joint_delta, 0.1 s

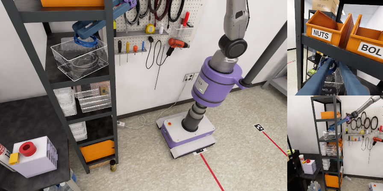R joints 17 22 105 -75 -34 49, 990 -63 777, 88 30 -38, 37 -92 12, 20. Torso joints 238. Camera 1006 697 1119, -31 -62 -72, -93 35 10

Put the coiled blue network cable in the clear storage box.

R499505490477503506480
